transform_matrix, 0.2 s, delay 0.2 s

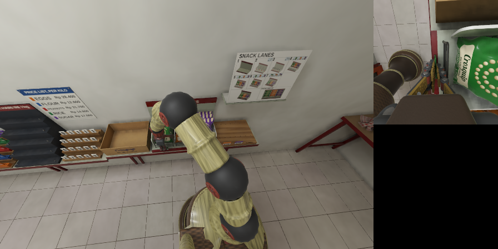R 504 320 909, 0 -1 -100, 100 0 0, 3. Base. Head -6 53. Camera 51 189 1791, 60 -6 -80, -10 -100 0
matrix: 0.003 1.000 0.000 0.504 1.000 -0.003 -0.006 0.320 -0.006 0.000 -1.000 0.909; gripper: 0.003
base: 0.000 0.000 0.000
head: -0.099 0.921

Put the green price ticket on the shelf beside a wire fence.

matrix: -0.006 1.000 0.000 0.504 1.000 0.006 0.002 0.319 0.002 0.000 -1.000 0.908; gripper: 0.018
